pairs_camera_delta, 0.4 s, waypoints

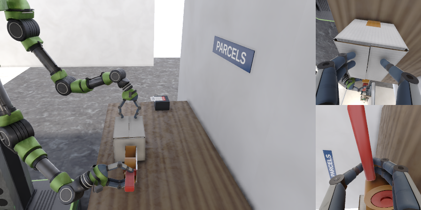R -113 277 849, 98 1 18, -6 96 27, 16, tips 0 -15 145, 12 17 146, -12 19 146. L -162 60 1197, -4 100 0, 99 4 16, 57, tips 0 36 145, 12 -37 147, -12 -37 147. Base. Camera 744, 3 -90 -43

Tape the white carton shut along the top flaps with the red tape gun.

R: position x=+0 y=-2 z=+4 rotation rx=+0.8 ry=-0.4 rz=-0.3 grip=-15 thumb thumb_x=+0 thumb_y=+24 thumb_z=-12 index index_x=+0 index_y=-20 index_z=-8 middle middle_x=+0 middle_y=-25 middle_z=-11 | L: position x=-1 y=+9 z=+4 rotation rx=+0.0 ry=-0.6 rz=+1.0 grip=+13 thumb thumb_x=+0 thumb_y=+12 thumb_z=+1 index index_x=+0 index_y=-1 index_z=+0 middle middle_x=+0 middle_y=+0 middle_z=+0
